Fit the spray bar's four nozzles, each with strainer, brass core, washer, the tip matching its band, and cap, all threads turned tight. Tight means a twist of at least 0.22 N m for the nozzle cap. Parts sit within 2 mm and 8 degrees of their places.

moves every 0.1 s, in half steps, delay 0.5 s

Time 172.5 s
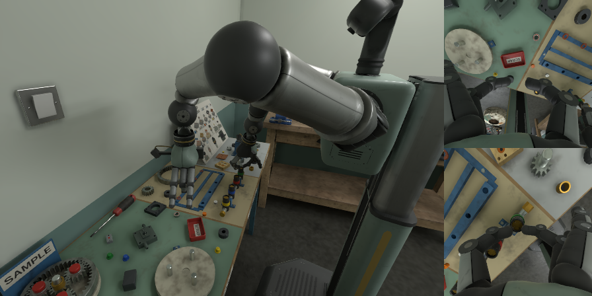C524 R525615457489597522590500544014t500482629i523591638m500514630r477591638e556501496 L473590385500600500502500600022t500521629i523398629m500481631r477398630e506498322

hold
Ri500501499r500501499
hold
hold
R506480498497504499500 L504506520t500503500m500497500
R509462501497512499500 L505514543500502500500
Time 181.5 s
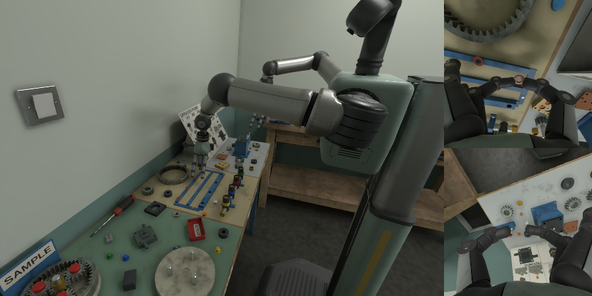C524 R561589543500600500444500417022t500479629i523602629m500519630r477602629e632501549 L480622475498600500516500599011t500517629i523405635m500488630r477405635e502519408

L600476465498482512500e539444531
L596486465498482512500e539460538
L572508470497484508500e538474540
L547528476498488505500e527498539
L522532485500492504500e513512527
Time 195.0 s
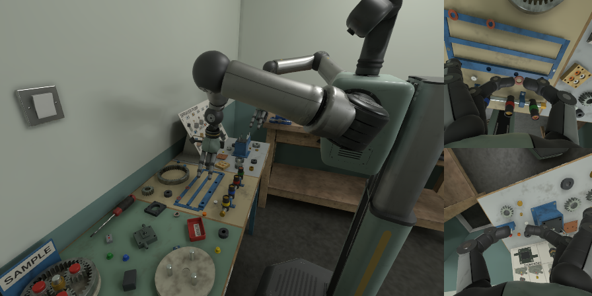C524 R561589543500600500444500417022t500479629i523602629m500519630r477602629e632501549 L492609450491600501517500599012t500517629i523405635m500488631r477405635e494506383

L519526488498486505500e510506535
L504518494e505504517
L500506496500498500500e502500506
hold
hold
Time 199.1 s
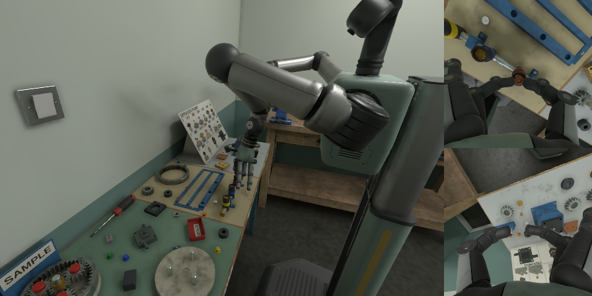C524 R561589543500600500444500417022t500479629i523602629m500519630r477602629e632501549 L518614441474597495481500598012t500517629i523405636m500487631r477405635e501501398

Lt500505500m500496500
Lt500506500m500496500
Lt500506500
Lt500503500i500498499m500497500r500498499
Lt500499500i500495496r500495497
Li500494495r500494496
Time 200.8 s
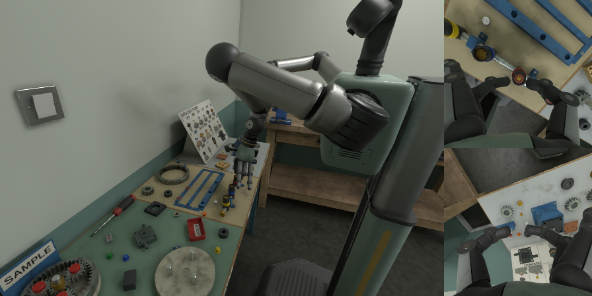C524 R561589543500600500444500417022t500479629i523602629m500519630r477602629e632501549 L518613441474597495481500598025t500522629i523402633m500480631r477400631e501500397

L389542494500530485500e483532464
L394542496500530485500e482548477
L396542495498530486500e483560490
L409536494499526487500e487560505
L427528496499522492500e494546516
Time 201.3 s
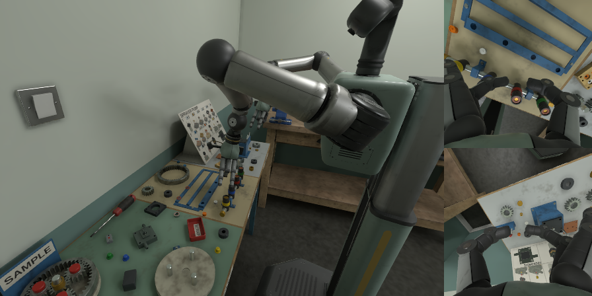C524 R561589543500600500444500417022t500479629i523602629m500519630r477602629e632501549 L501612440483598499498501600028t500523629i523399631m500478631r477400631e496501382

L449518497500514496500e498534520
L471512499499508498500e499524513
L488504498500504500500
L499500498500502500500
L501498497
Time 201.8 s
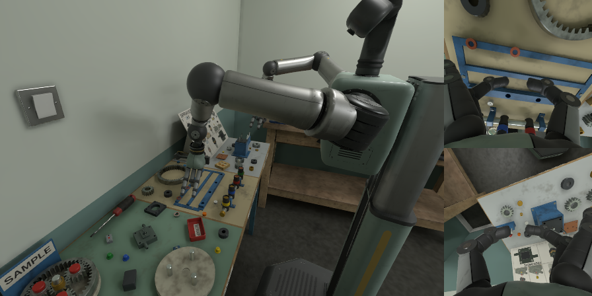C524 R561589543500600500444500417022t500479629i523602629m500519630r477602629e632501549 L472623440497600500525500597028t500523629i523398630m500478631r477400631e491513376

hold
hold
hold
hold
hold
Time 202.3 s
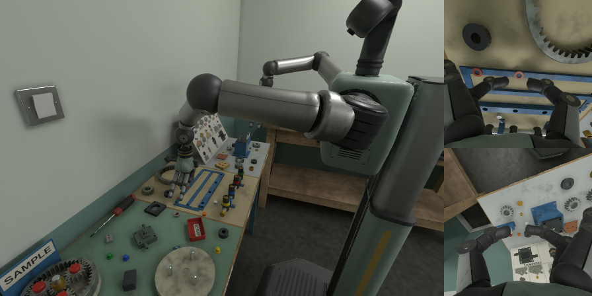C524 R561589543500600500444500417022t500479629i523602629m500519630r477602629e632501549 L464627439500600500533500595028t500523629i523398630m500478631r477400631e491518379

L501500497
L499504498
L499508498
L500508500
L500506500
L501506497
L500506496
L500504496
L501502497
L501502497
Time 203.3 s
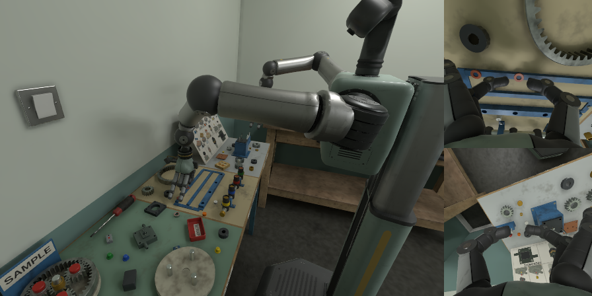C524 R561589543500600500444500417022t500479629i523602629m500519630r477602629e632501549 L464628440500600500533500595028t500523629i523398630m500478631r477400631e491519379

L501502497
L501504497
hold
L501498497
hold
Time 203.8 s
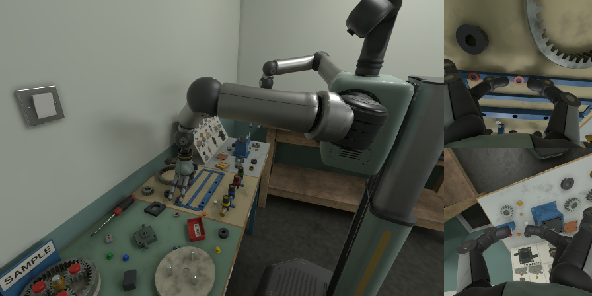C524 R561589543500600500444500417022t500479629i523602629m500519630r477602629e632501549 L464630439500600500533500595028t500523629i523398630m500478631r477400631e491520380

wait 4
Lt500498500m500502500r500498498
L504498498t500495500m500505500
hold
Lm500505500r500497497
Lt500497500m500505500
Lm500505500
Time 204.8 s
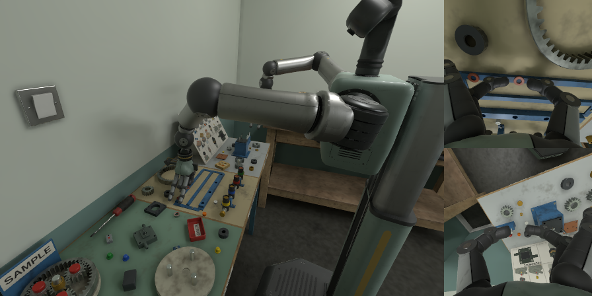C524 R561589543500600500444500417022t500479629i523602629m500519630r477602629e632501549 L464630439500600500533500595028t500523628i523398630m500478631r477400631e491521380

Lt500497500m500505500
Lt500497500m500505500
Lt500496500m500505500
Lt500500499m500502499r500497497
Li500501501r500498499
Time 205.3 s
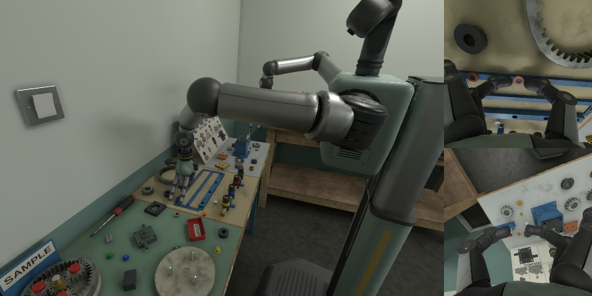C524 R561589543500600500444500417022t500479629i523602629m500519630r477602629e632501549 L464630440500600500533500595016t500518629i523398630m500484631r477401632e491521380

Li500502502m500502498r500499499
hold
Li500502502m500501499r500501501
Lr500503502
Lt500498500m500502500
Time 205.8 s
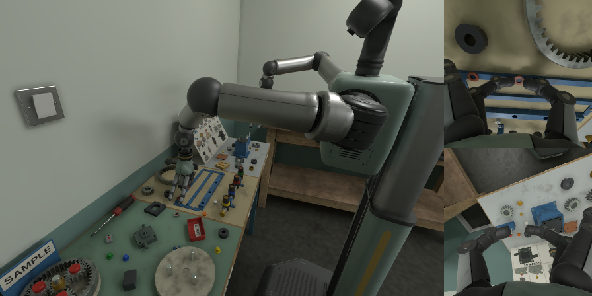C524 R561589543500600500444500417022t500479629i523602629m500519630r477602629e632501549 L464630440500600500533500595012t500517629i523398630m500488631r477401633e491520380

hold
Lr500502501
L501490497
L501476497500496500500
L505452496502482504500
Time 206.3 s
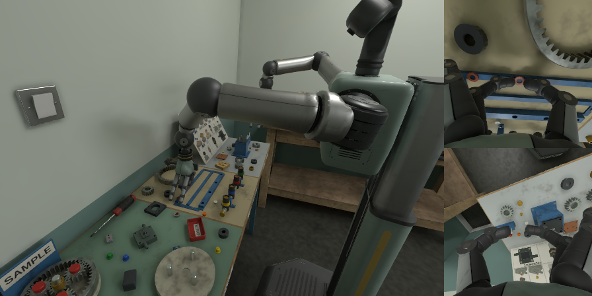C524 R561589543500600500444500417022t500479629i523602629m500519630r477602629e632501549 L464630440500600500533500595012t500518629i523401632m500488630r477402633e491521380

L513432495502466510500
L536418487502452514500
L559420480502442514500
L580438473500438515500e505466476
L593460468497440514500e511458500
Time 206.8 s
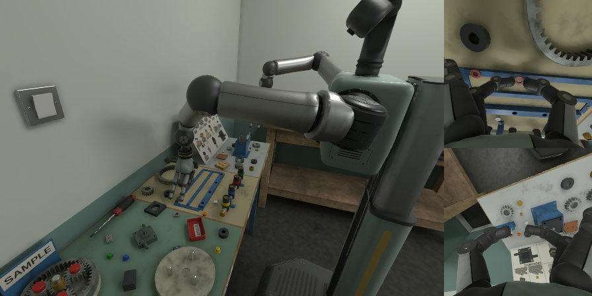C524 R561589543500600500444500417022t500479629i523602629m500519630r477602629e632501549 L464627439500600500530500595012t500517629i523401632m500488631r477405635e491519379

L603480466495438515500e516450524
L605494467493438514500e523444551
L603500466492444512500e524456564
L597502468493452509500e523466562
L581508471495470504500e520476548
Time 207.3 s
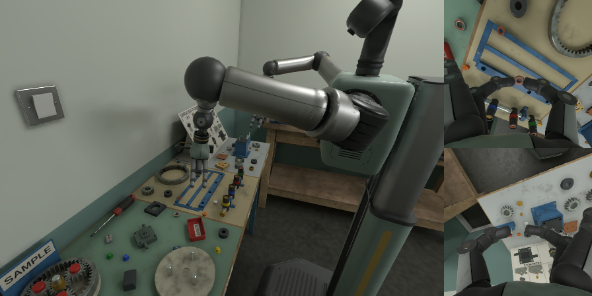C524 R561589543500600500444500417022t500479629i523602629m500519630r477602629e632501549 L479608435487599498480500598012t500517629i523401632m500488631r477405635e491509369

L562514472e511490528
L535516481
L516518487
hold
L501502497
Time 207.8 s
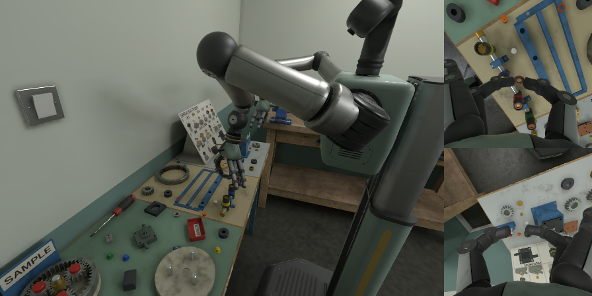C524 R561589543500600500444500417022t500479629i523602629m500519630r477602629e632501549 L506607426480597484436500577012t500517629i523401632m500488631r477405635e497496380

hold
hold
hold
L501500497
hold
